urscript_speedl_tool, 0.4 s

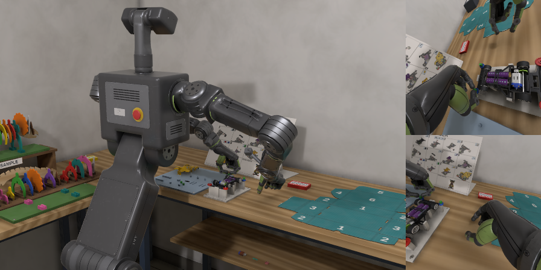R 231 616 1695, -28 86 44, 67 -16 73, 17, tips 15 24 124, 15 70 125, 7 44 74, -10 40 66, -21 39 60. L 108 619 1868, 1 100 1, -100 1 -1, 0, tips 17 -36 105, 19 -55 108, 7 -43 65, -10 -41 57, -21 -40 52. Base. Camera 664, 0 23 97, 100 0 0

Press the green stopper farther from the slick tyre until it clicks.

speedl(in_tool([-0.001, 0.001, 0.001, 0.00, 0.00, 0.00]), a=5) # right
rq_move(209) # right
set_thumb([0.000, 0.000, 0.000]) # right
set_index([0.000, 0.000, 0.000]) # right
set_middle([0.000, 0.000, 0.000]) # right
set_ring([0.000, 0.000, 0.000]) # right
set_little([0.000, 0.000, 0.000]) # right
speedl(in_tool([-0.002, -0.001, -0.016, 0.00, 0.00, 0.00]), a=5) # left
rq_move(255) # left
set_thumb([0.000, 0.000, 0.000]) # left
set_index([0.000, 0.000, 0.000]) # left
set_middle([0.000, -0.002, -0.003]) # left
set_ring([0.000, -0.002, -0.002]) # left
set_little([-0.001, -0.002, -0.002]) # left
set_base([0.000, 0.000, 0.000])
